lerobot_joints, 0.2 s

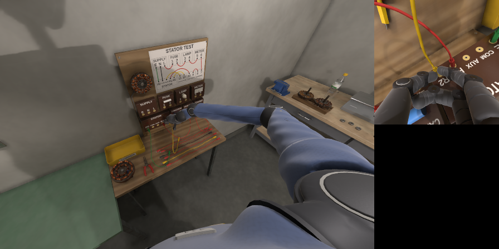R joints 57 42 -80 91 -28 -34 41, 948 -168 133, 65 23 -73, 20 87 46, 0, tips 0 -9 174, 15 10 174, -15 -25 120. Torso joints 934. Base. Head -20 45. Camera 134 -35 931, 66 -23 -72, -34 -94 0
{"j1.pos": 57.2, "j2.pos": 42.2, "j3.pos": -79.8, "j4.pos": 91.2, "j5.pos": -28.4, "j6.pos": -33.8, "j7.pos": 40.8, "grip.pos": 0, "thumb_x.pos": 0.0, "thumb_y.pos": -9.0, "thumb_z.pos": 174.0, "index_x.pos": 15.2, "index_y.pos": 10.2, "index_z.pos": 173.8, "middle_x.pos": -15.2, "middle_y.pos": -25.0, "middle_z.pos": 119.6, "t1.pos": 933.8, "forward.pos": 0.0, "left.pos": 0.0, "turn_left.pos": 0.0, "pan.pos": -19.6, "tilt.pos": 45.4}

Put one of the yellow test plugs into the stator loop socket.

{"j1.pos": 57.2, "j2.pos": 42.1, "j3.pos": -79.8, "j4.pos": 91.1, "j5.pos": -28.1, "j6.pos": -33.9, "j7.pos": 40.7, "grip.pos": 0, "thumb_x.pos": 0.0, "thumb_y.pos": -7.5, "thumb_z.pos": 169.3, "index_x.pos": 15.2, "index_y.pos": 4.0, "index_z.pos": 169.4, "middle_x.pos": -15.2, "middle_y.pos": -25.3, "middle_z.pos": 120.0, "t1.pos": 933.8, "forward.pos": 0.1, "left.pos": 0.0, "turn_left.pos": 0.0, "pan.pos": -19.6, "tilt.pos": 45.4}
